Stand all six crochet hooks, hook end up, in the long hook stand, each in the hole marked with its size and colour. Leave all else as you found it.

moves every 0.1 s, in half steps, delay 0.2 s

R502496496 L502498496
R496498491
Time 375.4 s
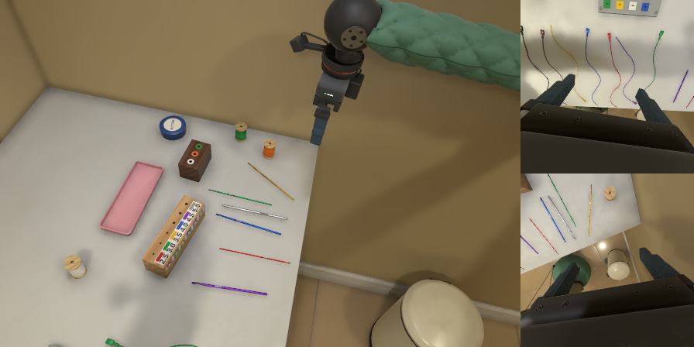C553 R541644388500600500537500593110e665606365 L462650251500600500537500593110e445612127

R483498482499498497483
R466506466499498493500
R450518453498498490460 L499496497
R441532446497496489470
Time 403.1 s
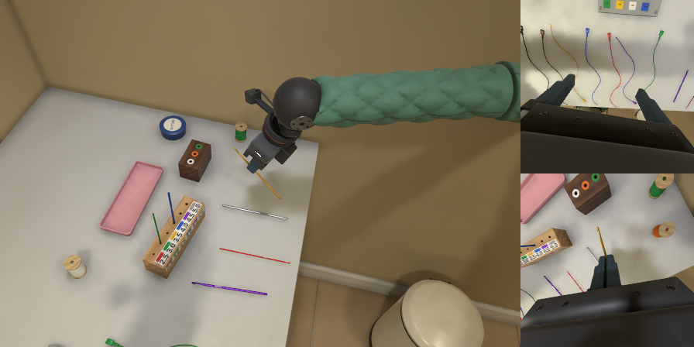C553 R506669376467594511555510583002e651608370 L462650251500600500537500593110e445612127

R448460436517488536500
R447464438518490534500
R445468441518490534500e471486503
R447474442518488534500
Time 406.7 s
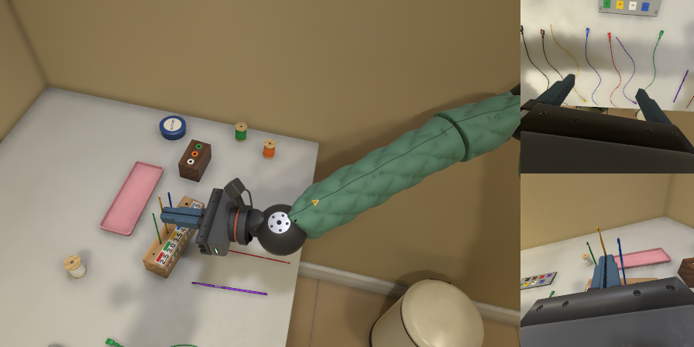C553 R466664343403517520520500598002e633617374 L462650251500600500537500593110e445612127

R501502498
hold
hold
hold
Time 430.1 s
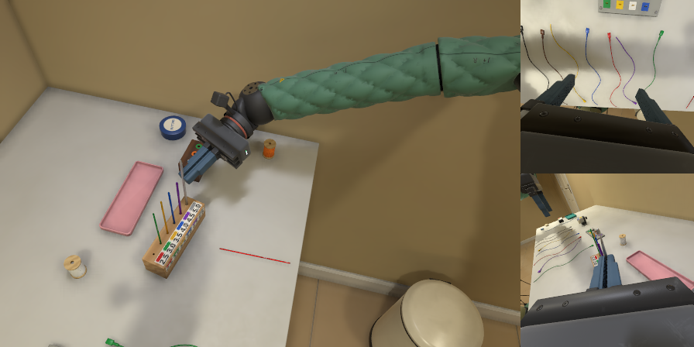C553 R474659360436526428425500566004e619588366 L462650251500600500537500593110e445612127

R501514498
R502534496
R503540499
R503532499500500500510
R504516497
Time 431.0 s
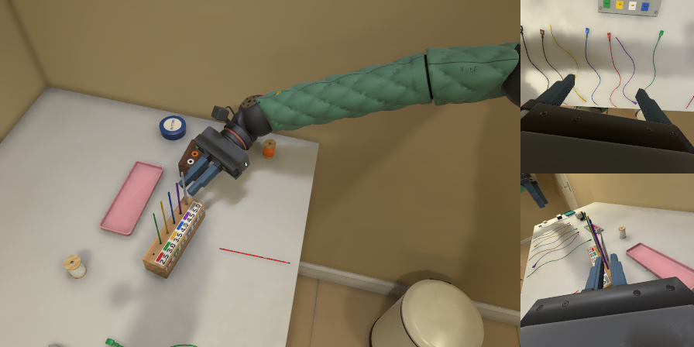C553 R474668360436526427425500566014e617593368 L462650251500600500537500593110e445612127

R505496503505496503500
R511494506513488505500
R516492508521480507500
R519492508527476510500
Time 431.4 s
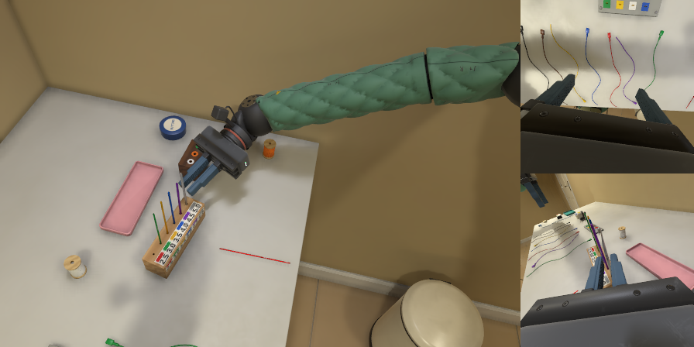C553 R474668360437526427424498565014e617592368 L462650251500600500537500593110e445612127

R521496507528474511500
R525498504529474509500
R527498501528474508500
R530498495529474509503
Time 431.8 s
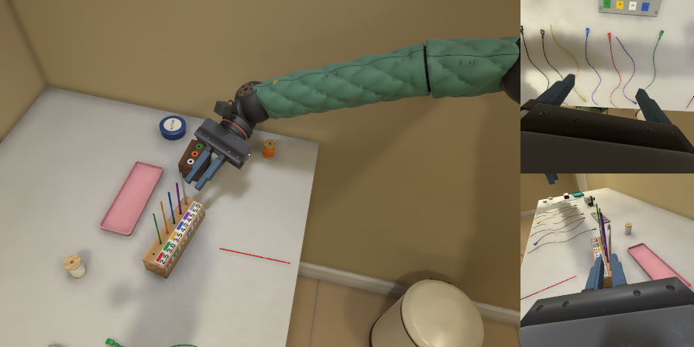C553 R478667362447536423415483550014e614589367 L462650251500600500537500593110e445612127

R530498491529474509500
R529498488528472511504
R530502486528472511500
R531504485529474509500
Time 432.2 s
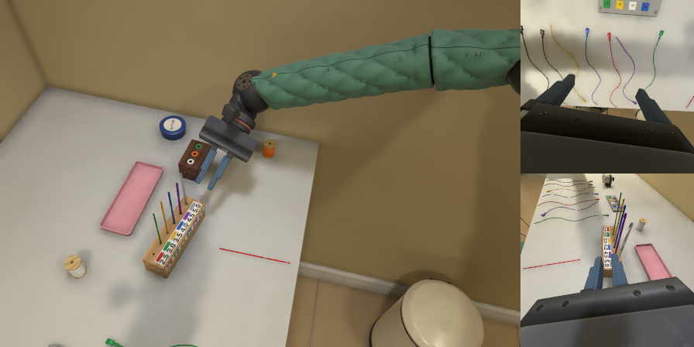C553 R483668362459549423409469529017e614585365 L462650251500600500537500593110e445612127

R533504481531474510500
R534502479531474510504e491474486
R535506478529472509500e491474486
R533506477529472509500e493476487
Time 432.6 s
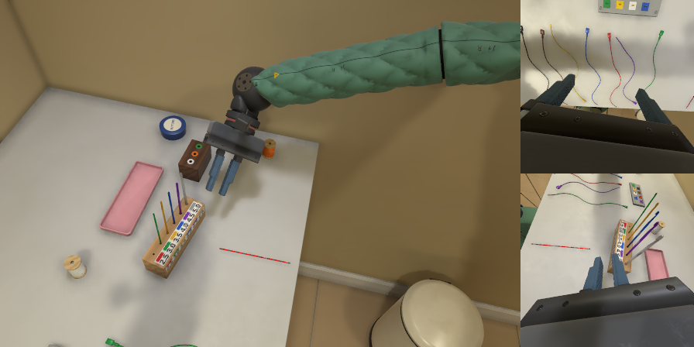C553 R489669359469562428409458503018e616580362 L462651251500600500537500593110e445612127

R531508476528474511500e498478487
R532508474528474511503e499476486
R533506472529474509500e499476486
R533508472531474510500e499476486
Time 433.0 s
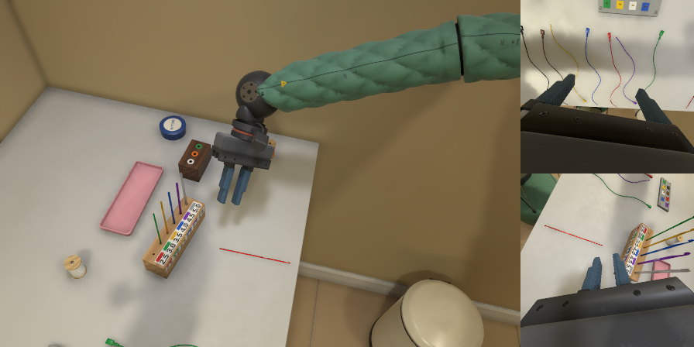C553 R496672355477575437415454476022e619574359 L462651251500600500537500593110e445612127

R531510471529474509500
R528510472529474509500
R527510471529472509500
R527510471529472509500
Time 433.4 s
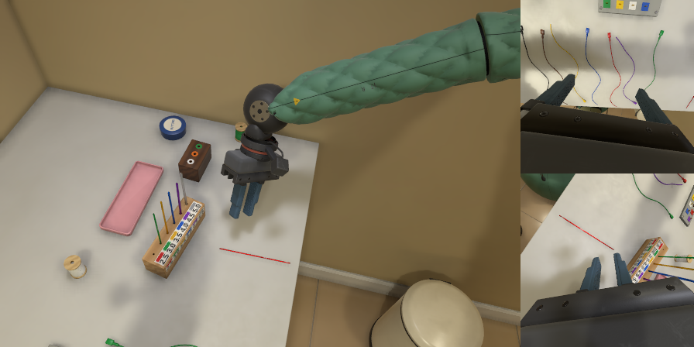C553 R503674350482585451425456451025e623567355 L462650251500600500537500593110e445612127

R526512473528474511500
R525510475530474512500
R524512476529474509500
R519510476529474509500e488480484
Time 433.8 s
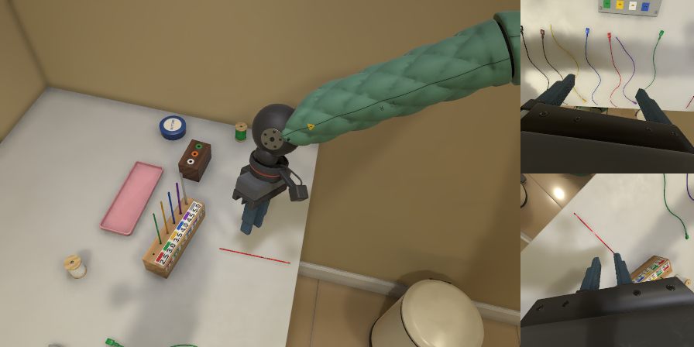C553 R508677344484593467440464429025e625560350 L462650251500600500537500593110e445612127

R516512479528474511500e494494494
R517514482528472511500e497500501
R515512485529474509500e501510507
R509512487528476511500e500516513
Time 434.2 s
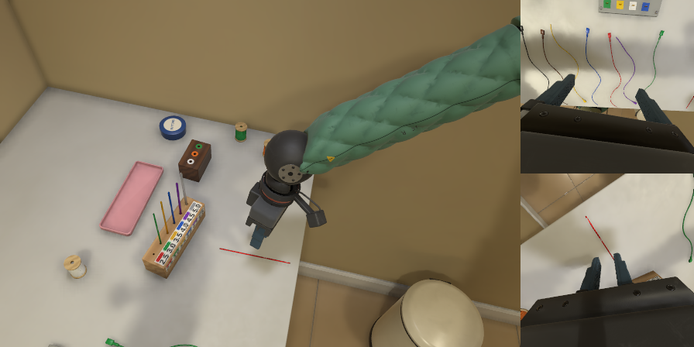C553 R512681340482597484457477412025e626554345 L462650251500600500537500593110e445612128

R506510489525478509500e492508507
R505506491520482506500e486506506
R504504493513488505500e490514510
R502502496507494504500e493520517
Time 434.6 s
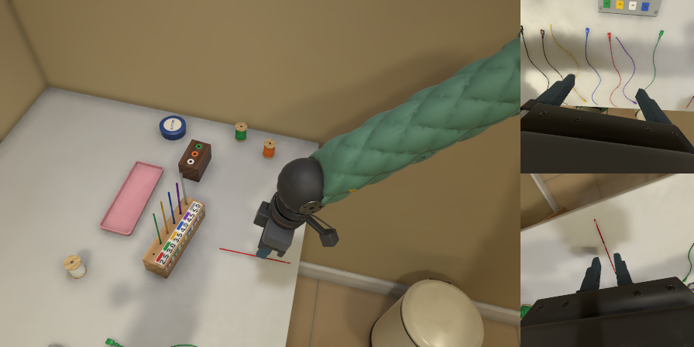C553 R514684337477597499475493403025e628554346 L462650251500600500537500593110e445612128

R501498498504496502500
hold
hold
hold
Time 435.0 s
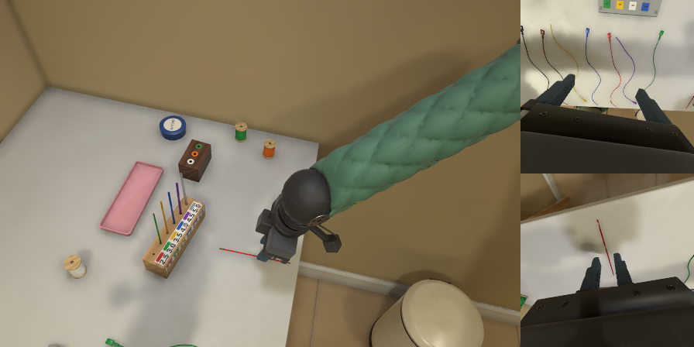C553 R514685337474597504481500402025e629556347 L462650251500600500537500593110e445612128

R502508496
R503520499
R503528499
R501528498
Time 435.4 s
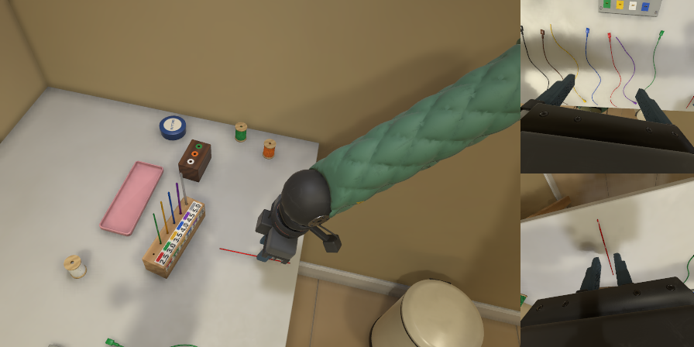C553 R514685337474597505482500402025e629556347 L462650251500600500537500593110e445612127

R502522496
R504512497
hold
R501498498
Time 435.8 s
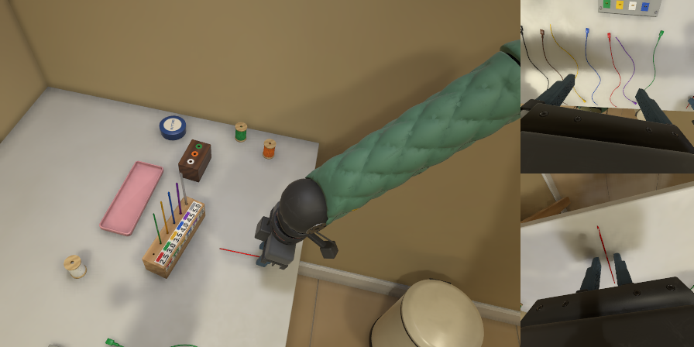C553 R514692337475597504482500402025e625557348 L462651251500600500537500593110e445612128

R501498498500500500475
hold
hold
hold
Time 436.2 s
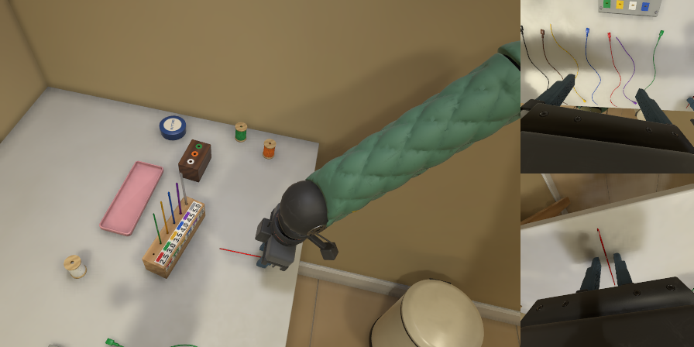C553 R514693337475597504482500402024e624557348 L462650251500600500537500593110e445612128

hold
hold
R504488497496506500500
R505478496488512501500
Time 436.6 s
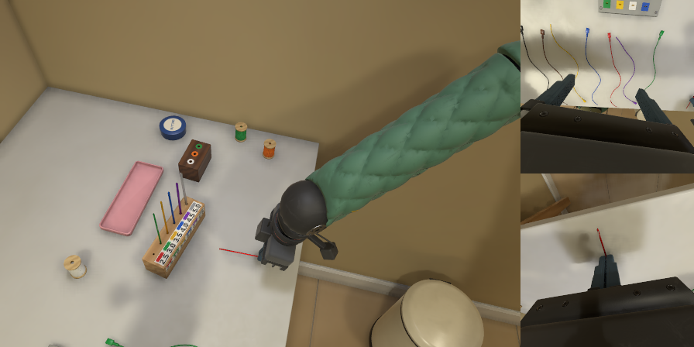C553 R514693337475597504482500402001e624557348 L462650251500600500537500593110e445612128

R507466495481520501500
R509460496474524502500
R506454497472528501500
R505456496472528501500
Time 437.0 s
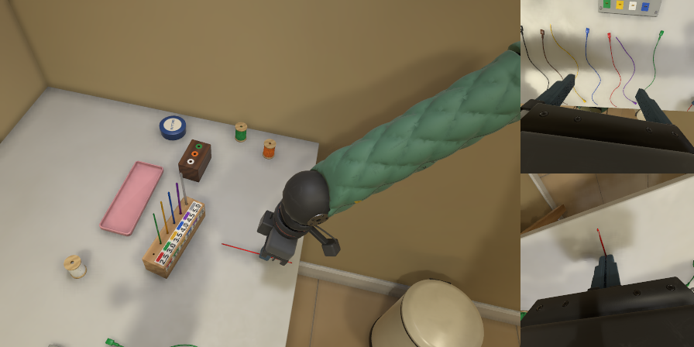C553 R515689336475597499474492404001e630560350 L462650251500600500537500593110e445612128

R499458493472528501500
R498460495472528501500
R496462495472528501500
R494464494472528501500
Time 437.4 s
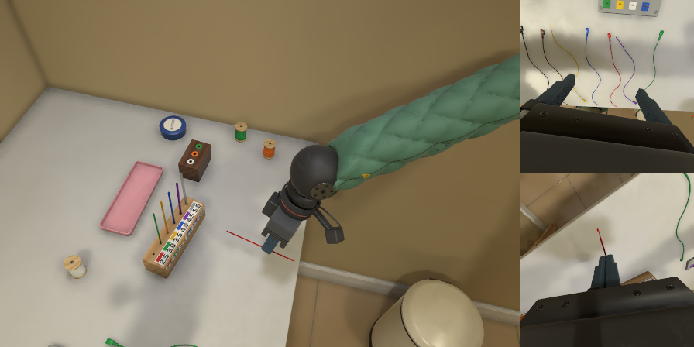C553 R515679336471594483453471417001e643568354 L462650251500600500537500593110e445612127

R491466495472526501500
R488464496472528501500
R488466493471528503500
R486468492474528502500
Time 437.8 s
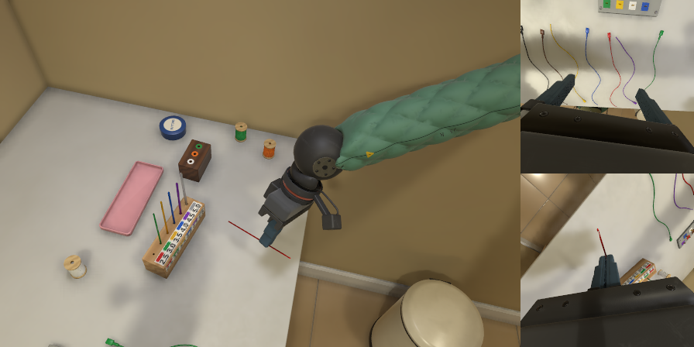C553 R514672335465589470438455436001e649574356 L462650251500600500537500593110e445612127

R483468493472528501500
R480470494472526501500
R478474495471528503500
R478474495471528503500
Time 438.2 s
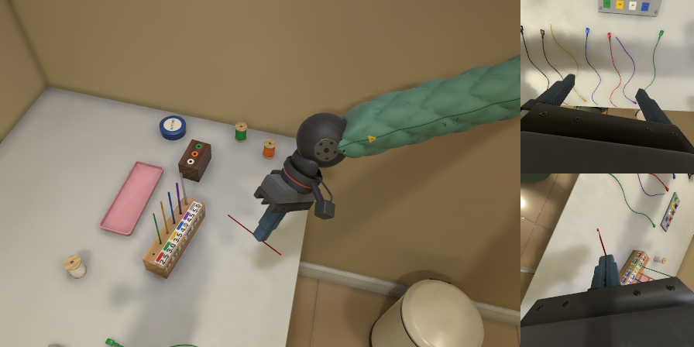C553 R510666334458582461428443460001e653579358 L462650251500600500537500593110e445612127

R478474495472528501500
R476476494472528501500
R472478492472528501500
R472478494473528504500
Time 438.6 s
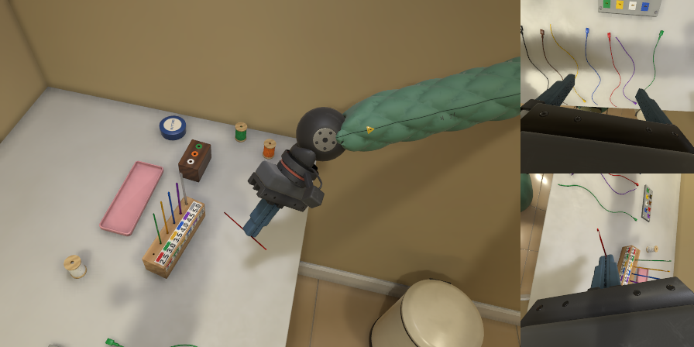C553 R505662334448572455423437488001e655584360 L462650251500600500537500593110e445612127

R472480494473528504500
R472480494471528503500
R469482495472528501500
R467482494472528501500
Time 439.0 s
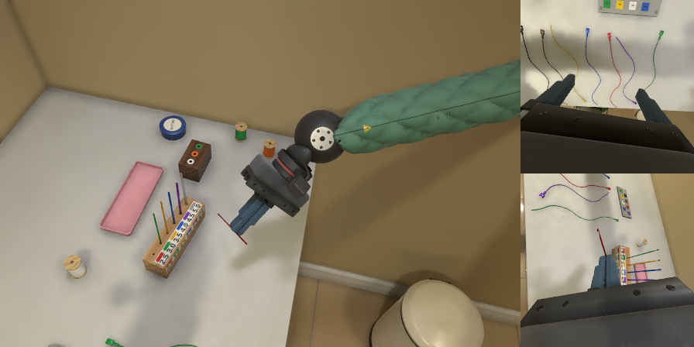C553 R499658333437562453425436517001e655587361 L462650251500600500537500593110e445612127

R467484494472528501500
R467486494473528504500
R467488494473528504500
R465490493471528503500
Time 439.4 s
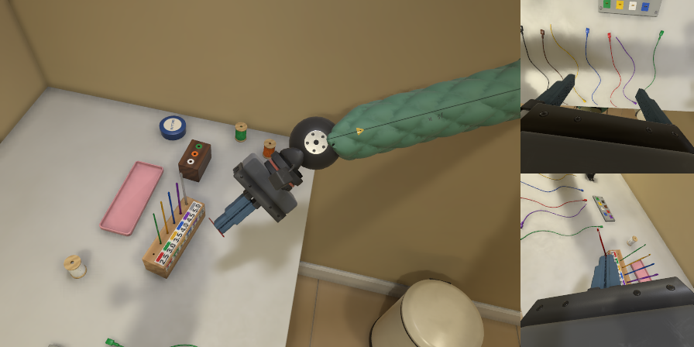C553 R491655332428552455431442544001e653589363 L462650251500600500537500593110e445612127

R464488495472528501500
R464490495472528501500
R464492495474528502500
R464494495474528502500
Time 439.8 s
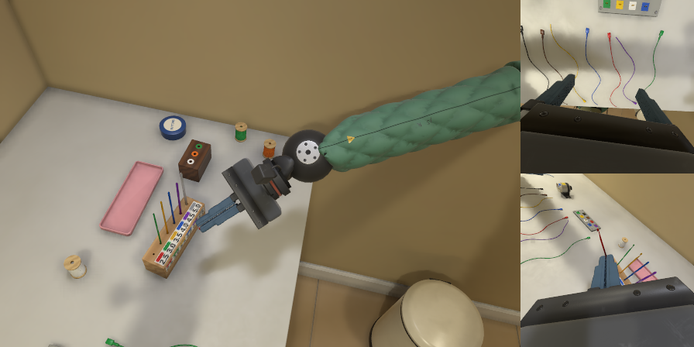C553 R483654332418542461444453568001e649591365 L462650251500600500537500593110e445612127

R464494495471528503500
R464494495471528503500
R465496497474528502500
R465496497474528502500
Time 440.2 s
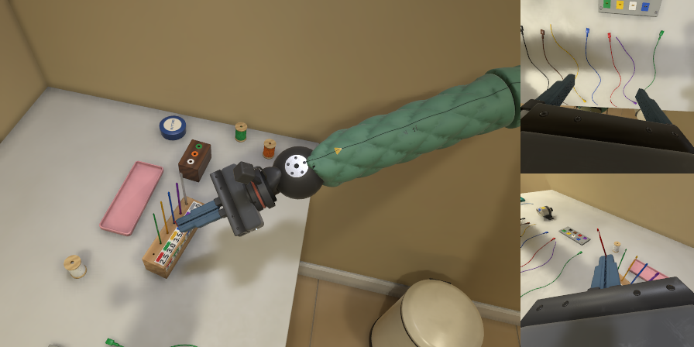C553 R475653331411534471460469586001e644594367 L462650251500600500537500593110e445612127

R464498495472528501500
R466500496474526502500
R471500496476522503500
R478500499481518501500
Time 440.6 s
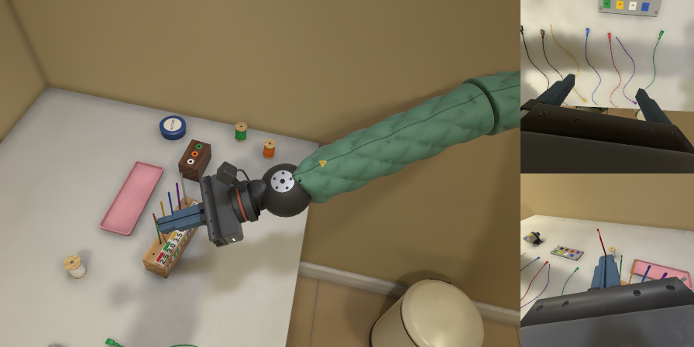C553 R468653331406529482477485596001e637599369 L462650251500600500537500593110e445612127

R487496500488514501500e470510505
R493494496493508501500e474506502
R497496496e483506502
Re486504501
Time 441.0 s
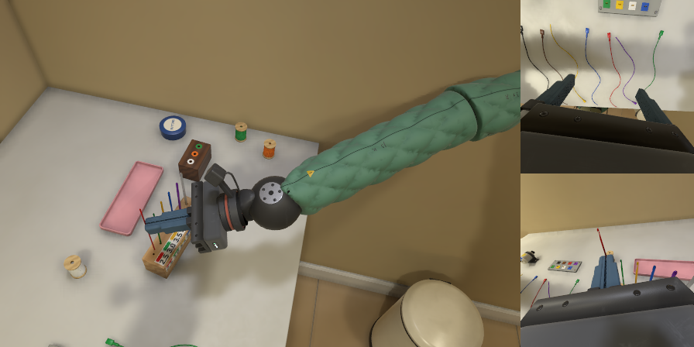C553 R462654331404527492491499600001e631603371 L462651251500600500537500593110e445612127

hold
hold
hold
R502496496
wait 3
R504504497501500503500
R504512497
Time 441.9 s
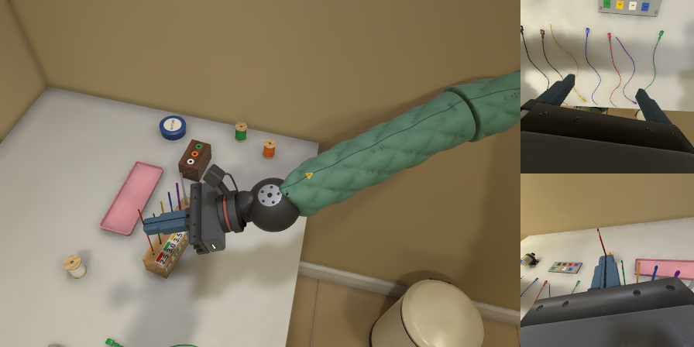C553 R462654331404526492492500600001e631603371 L462650251500600500537500593110e445612127

R503518499
R501516498
R502510496
hold
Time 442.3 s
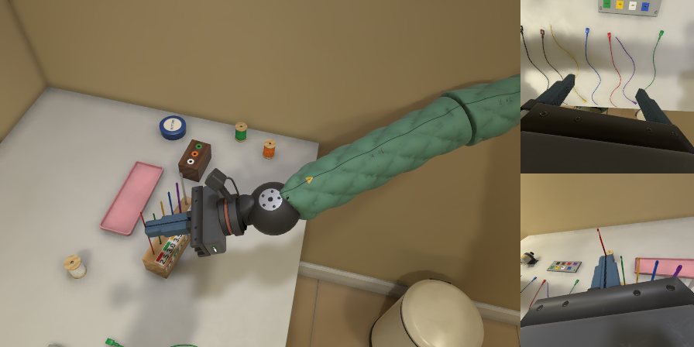C553 R462657331404525492492500600001e631607372 L462650251500600500537500593110e445612127

hold
hold
R501514498
R501534498
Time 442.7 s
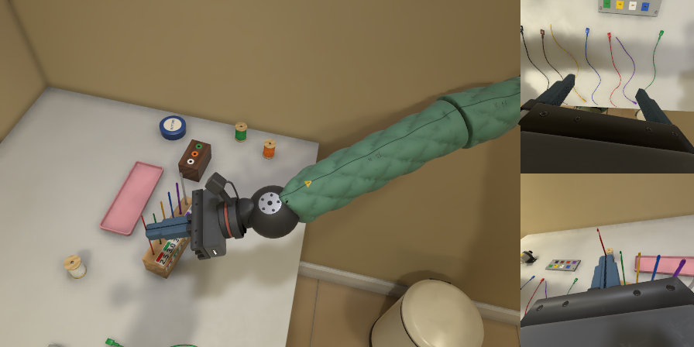C553 R462659331404525492492500600001e631608373 L462650251500600500537500593110e445612127

R501542498
R503532499500500500512
R504516497
R502500496
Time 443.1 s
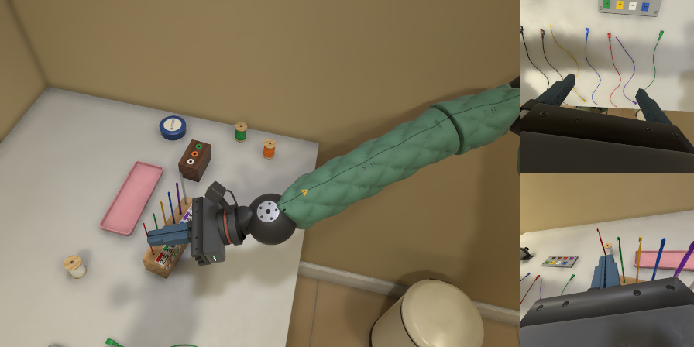C553 R462666331404525492492500600001e629613374 L462651251500600500537500593110e445612127

hold
hold
hold
R516494500
R534492500
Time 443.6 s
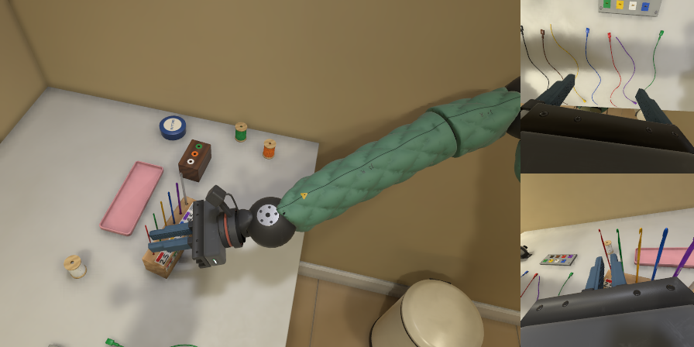C553 R462667331404525492492500600013e629615374 L462650251500600500537500593110e445612127

R554482501
R562470503500500500513
R560460502e562516494
R551454502e557520494
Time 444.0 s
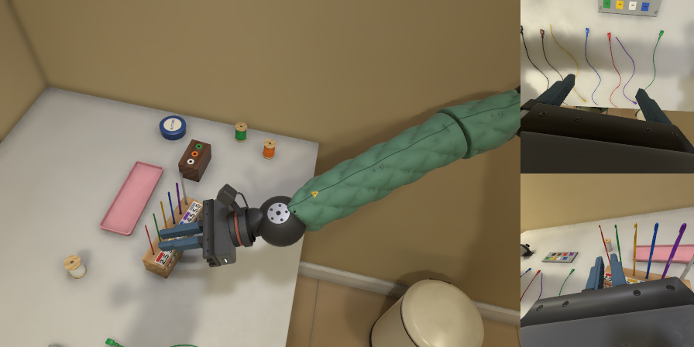C553 R468667332404525492492500600013e636616374 L462650251500600500537500593110e445612127

R546450504500502500529e553520494
R539444503e547514493
R536438501500500500513e538518493
R534430500e535524494
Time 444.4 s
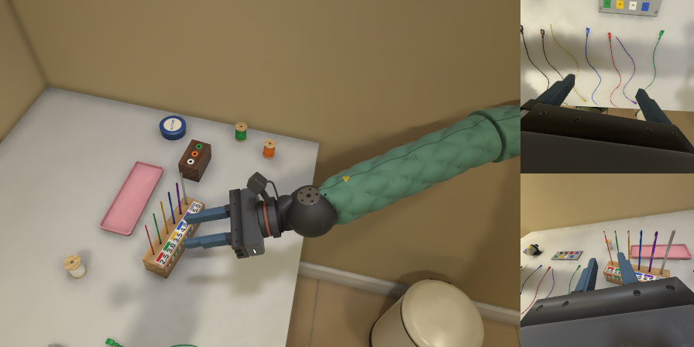C553 R479658332404525492492500600047e651620372 L462651251500600500537500593110e445612127

R531424501e528524494
R529422502e524530497
R525426500e513528498
R519440499e505508498
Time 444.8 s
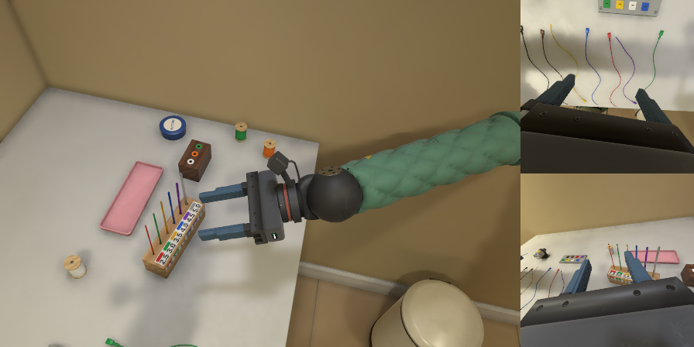C553 R486645333404525492492500600060e660626371 L462650251500600500537500593110e445612127

R510460498
R505482498
hold
hold
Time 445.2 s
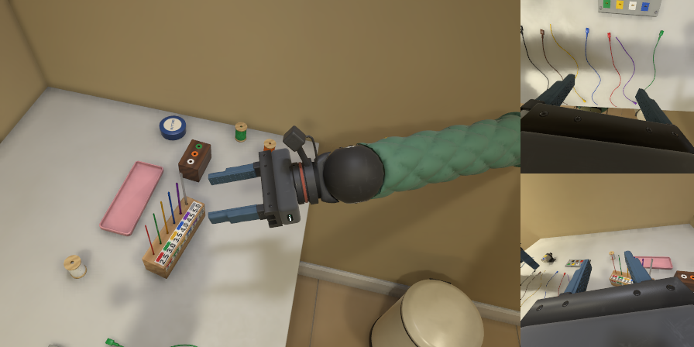C553 R489633333404525492492500600060e663632370 L462650251500600500537500593110e445612127

hold
hold
hold
hold
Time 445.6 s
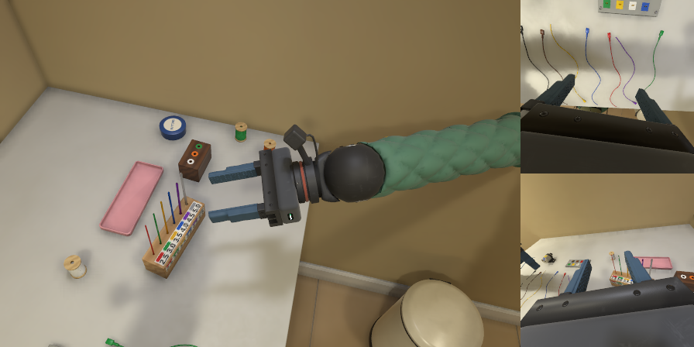C553 R489633333404525492492500600060e663632370 L462650251500600500537500593110e445612127

hold
hold
hold
hold
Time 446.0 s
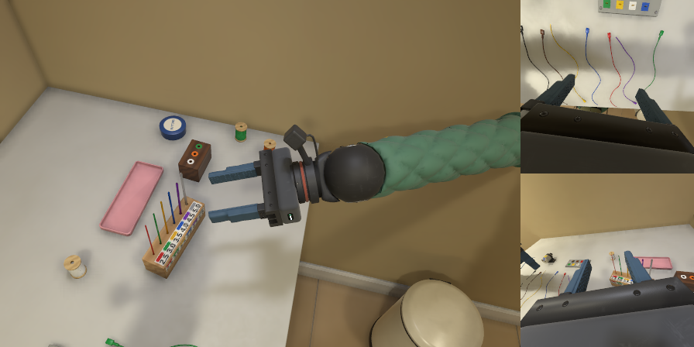C553 R489633333404525492492500600060e663632370 L462650251500600500537500593110e445612127

hold
hold
hold
hold
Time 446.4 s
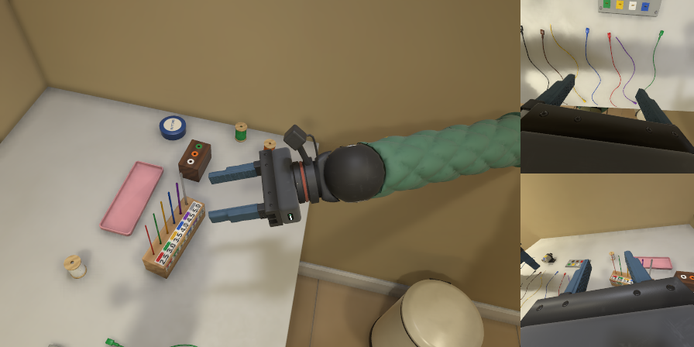C553 R489633333404525492492500600060e663632370 L462650251500600500537500593110e445612127

done
